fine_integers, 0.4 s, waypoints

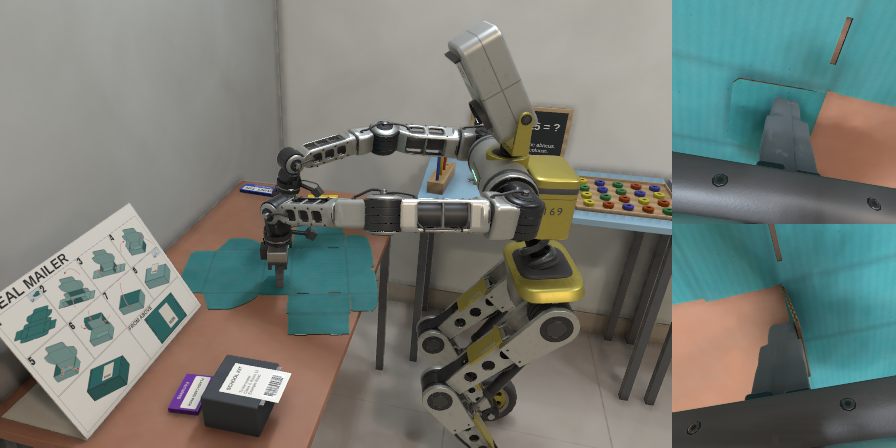R 617 -63 826, 12 1 -99, -10 99 0, 0. L 598 145 780, 0 0 -100, -11 99 0, 0. Base. Camera 362 1294 1565, 7 -88 -47, -100 -8 0
61735,-6326,82630,-1573,30205,26,0,59794,14485,77951,-1696,31337,36,0,0,0,0

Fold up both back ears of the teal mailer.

61323,-2577,78778,-1599,29843,109,15,59760,14363,77456,-1658,31374,11,0,0,2,1
